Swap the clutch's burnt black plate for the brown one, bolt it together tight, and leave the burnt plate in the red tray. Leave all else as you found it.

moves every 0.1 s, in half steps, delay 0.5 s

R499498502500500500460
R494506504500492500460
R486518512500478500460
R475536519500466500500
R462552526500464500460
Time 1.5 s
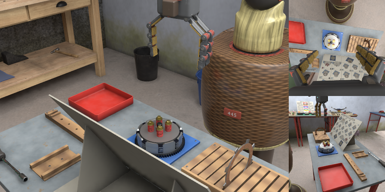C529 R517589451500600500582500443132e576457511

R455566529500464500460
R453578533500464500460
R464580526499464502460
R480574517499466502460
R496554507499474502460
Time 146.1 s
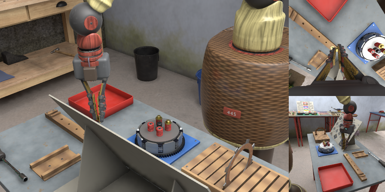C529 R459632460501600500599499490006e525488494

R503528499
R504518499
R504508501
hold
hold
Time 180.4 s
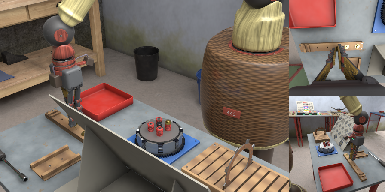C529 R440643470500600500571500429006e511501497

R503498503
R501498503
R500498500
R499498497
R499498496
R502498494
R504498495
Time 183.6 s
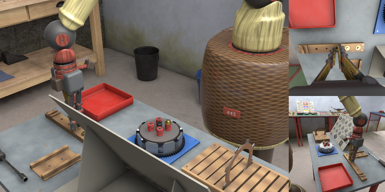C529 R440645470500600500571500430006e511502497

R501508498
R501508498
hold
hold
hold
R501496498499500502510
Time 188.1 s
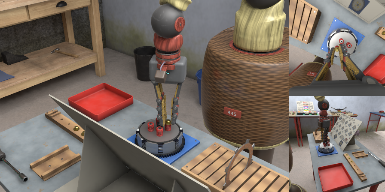C529 R511633453500600500403500525016e553475491

hold
R499498502500492500500
R501498503500450500500
R501498503500404500500
R501498503500380500500
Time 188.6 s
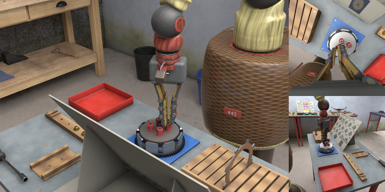C529 R511633453500600500403500525007e553475491

R501498503500376500500
R499498502498376499500
R499498502499376497500
R499498502501376498500
R499498502500376500500
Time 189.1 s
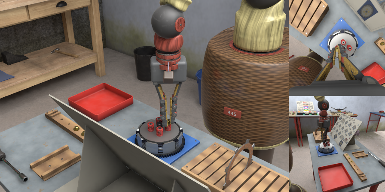C529 R511633453500600500400500491006e553475491

R499498502500376500500
R499498502498376499500
R499498502500374500500
R499498502500374500500
R500498500500376500500
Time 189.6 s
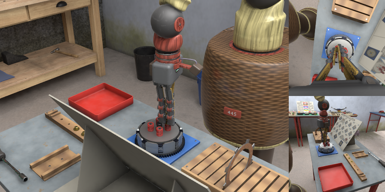C529 R511633453500600500464500407006e552475491

R500498500501376498500
R500498500501374498500
R500498500500374500500
R502498501498376499500
R502498501498376499500
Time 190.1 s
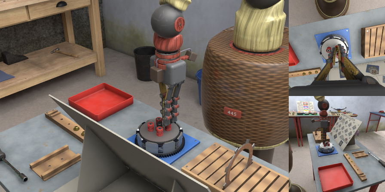C529 R511633453500600500568500427006e553475491

R502498501500376500500
R502498501500376500500
R502498501500376500500
R502498501499384497500
R502498501498424499500
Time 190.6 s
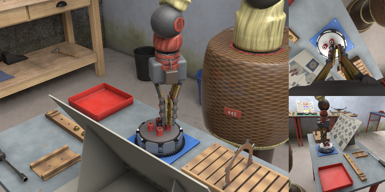C529 R511633453500600500596500529006e552475491

R501498503500470500500
hold
R499498502500500500500
hold
hold
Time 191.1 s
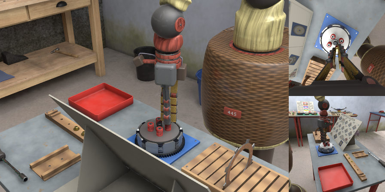C529 R511633453500600500518500598006e552475491

R502498501500500500510
hold
hold
hold
hold
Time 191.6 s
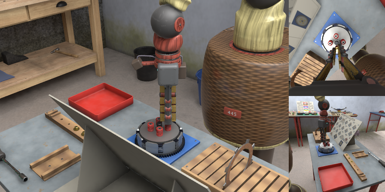C529 R511633453500600500504500600006e552475491

R501500504
R501498504500508500500
R501490504500548500500
R501484504500594500500
R499484504499618502500
R501492503500622500500
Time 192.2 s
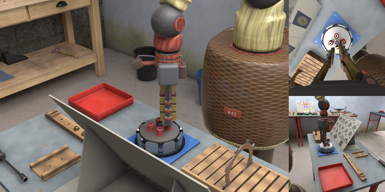C529 R511632452500600500504500600016e553475491

R502496501500620500500
R499498502500620500500
R499496502502622501500
R501496503502622501500
R501496503499622502500
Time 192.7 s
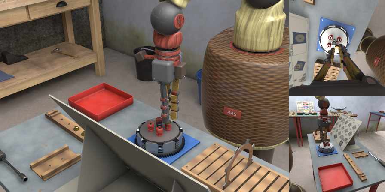C529 R511631453500600500556500583016e554474492

R501498503499622502500
R501498503500622500500
R501498503500622500500
R499498502500622500500
R501496503500622500500
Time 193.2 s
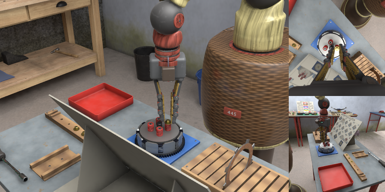C529 R511630453500600500599500489016e554474492

R501496503500620500500
R502496501500620500500
R502498501500622500500
R502498501501622503500
R501498503501622503500
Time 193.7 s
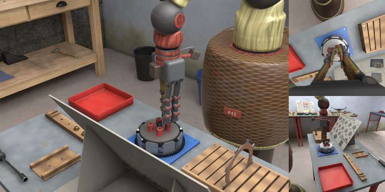C529 R511631453500600500536500407016e554474492

R502496501500622500500
R502496501500622500500
R500498500500622500500e492500493
R499506502499620502500
R499514502499612502500
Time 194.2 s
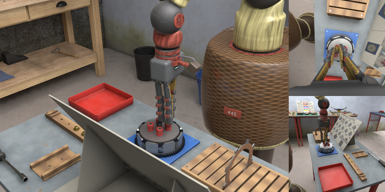C529 R511631453500600500434500425016e554474492

R503512503500574500500
R502502501500530500500
R501500503
hold
R501500503500498500492
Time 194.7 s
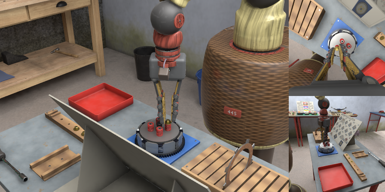C529 R511631453500600500403500524016e553474492

R501500503500498500492
R501500503500500500492
hold
R501500503500498500493
R501500503500498500490
hold
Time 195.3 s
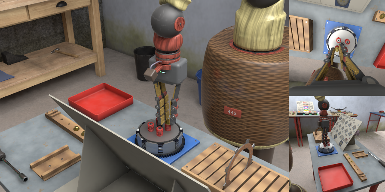C529 R511632453500600500416500554016e552475491

hold
hold
hold
R501498503500490500500
R501498503500450500500
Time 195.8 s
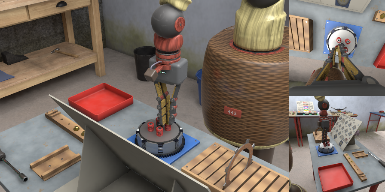C529 R511633453500600500416500554007e552475491

R501498503500404500500
R501498503500380500500
R501498503498376499500
R501498504499376497500
R501498504501376498500
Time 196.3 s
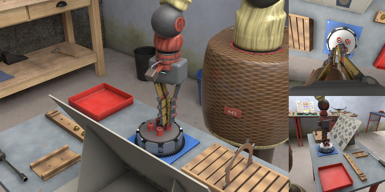C529 R511633453500600500413500549006e552475491

R499498502500376500500
R499498502500376500500
R499498502500376500500
R499498502498376499500
R499498502499374497500
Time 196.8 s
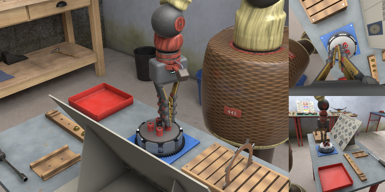C529 R511633453500600500415500448006e552475491

R499498502501374498500
R499498502500376500500
R500498500500376500500
R500498500500376500500
R500498500500376500500
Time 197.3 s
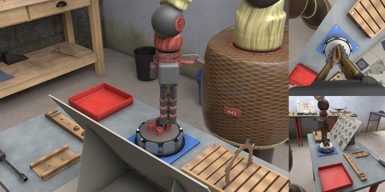C529 R511633453500600500509500400006e552474491

R500498500498376499500
R500498500500374500500
R502498501500374500500
R502498501500376500500
R502498501501376498500
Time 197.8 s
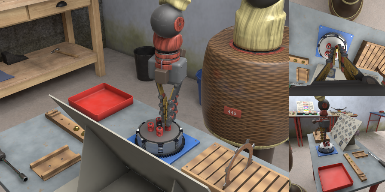C529 R511633453500600500593500464006e552475491

R502498501501376498500
R502498501498376499500
R502498501498376499500
R501498503498376499500
R501498503500384500500
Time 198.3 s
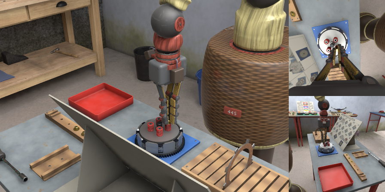C529 R511633453500600500573500568006e552475491

R501498503500424500500
hold
hold
hold
R501498503500500500510
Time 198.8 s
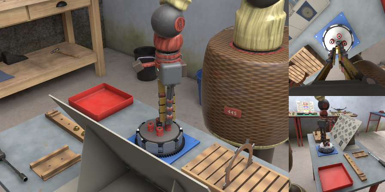C529 R511632453500600500471500596006e552475491

hold
hold
hold
hold
hold
R501496503500526500500
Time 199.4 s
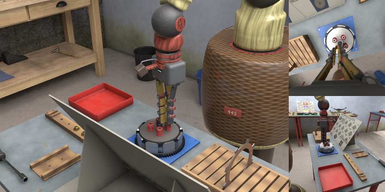C529 R511632453500600500450500587006e553474491

R499486502500572500500
R499482502500608500500
R499486502500620500500
R501496503500622500500
R499498502500622500500
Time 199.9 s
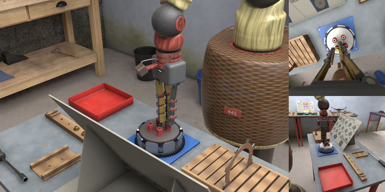C529 R511632453500600500452500588016e553474491

R499498502500620500500
R499496502501620503500
R501496503501622503500
R501496503500622500500
R501498503500622500500
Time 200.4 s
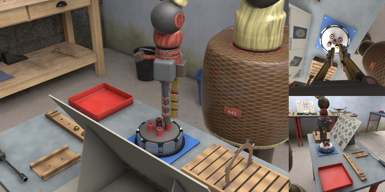C529 R511630453500600500545500589016e553473492

R499498502500622500500
R501498503500622500500
R501496503500622500500
R501496503500622500500
R501496503499620502500
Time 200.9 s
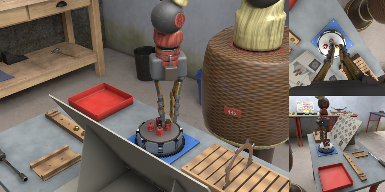C529 R511630453500600500600500502016e554473492

R501498503502620501500
R502498501502622501500
R502498501500622500500
R502496501499622502500
R501496503499622502500
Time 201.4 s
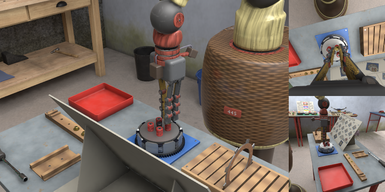C529 R511630453500600500547500412016e553473492

R501496503500622500500
R501502503500622500500
R500512500500622500500
R502514501500594500500
R501506503500548500500
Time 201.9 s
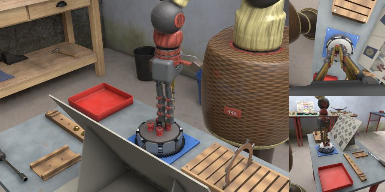C529 R511630453500600500444500417016e554473492

R501500503
hold
hold
R501500503500500500492
R501500503500500500492
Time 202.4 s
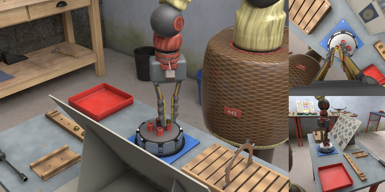C529 R511632453500600500400500498016e552475491

R501500503500500500492
hold
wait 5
R503500503500498500487
hold
hold
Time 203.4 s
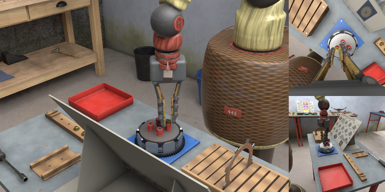C529 R511632453500600500400500501016e552475491

hold
hold
hold
hold
R501498503500474500500
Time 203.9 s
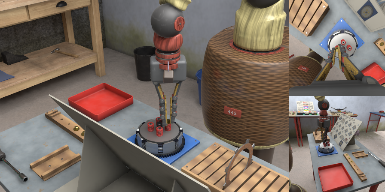C529 R511632453500600500400500500008e552475491

R501498503500430500500
R501498503500394500500
R501498503500382500500
R501498504498380499500
R499498504498380499500
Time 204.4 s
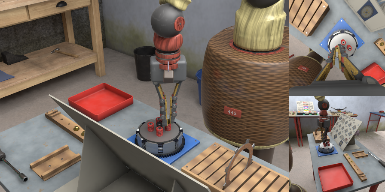C529 R511632453500600500400500499006e552475491

R499498502501380498500
R499498502500380500500
R499498502500380500500
R499498502500382500500
R499498502500382500500
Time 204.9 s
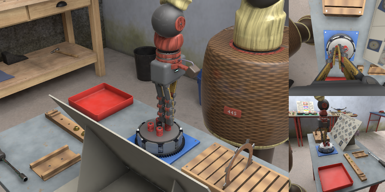C529 R511632453500600500443500418006e553474491

R499498502501380498500
R500498500501380498500
R500498500500380500500
R502498501500380500500
R502498501498380499500
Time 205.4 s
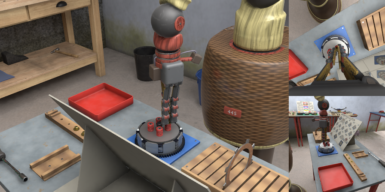C529 R511632453500600500544500410006e553474491

R502498501501380498500
R502498501501380498500
R502498501500380500500
R502498501498380499500
R502498501498382499500
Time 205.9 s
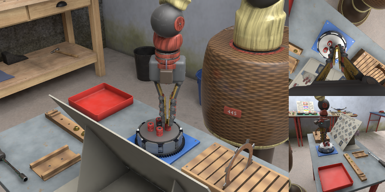C529 R511632453500600500600500497006e552475491

R502498501501382498500
R502496501500406500500
R501492503500450500500
R501490503
hold
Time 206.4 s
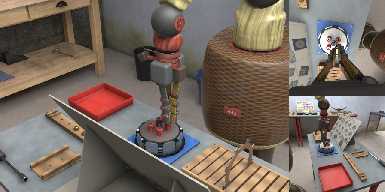C529 R511632453500600500551500586006e553475491

hold
hold
R501486503
R499474502
R494462504
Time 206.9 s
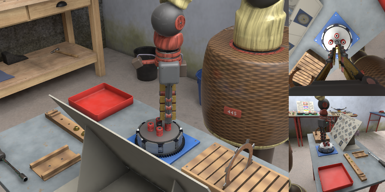C529 R511631453500600500499500600006e553474491

R483462507498508499500
R460476514500544500500
R436496521500584500500
R422508525500604500500
R417508528500608500500
R419506530502608501500
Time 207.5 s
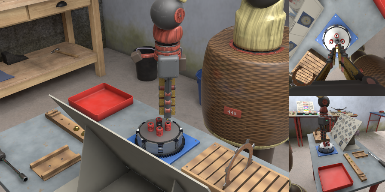C529 R510626453499600500500500600006e555472494

R420506531501608503500
R421508529501610503500
R420506526501610503500
R420506526501608503500
R422506527501608503500
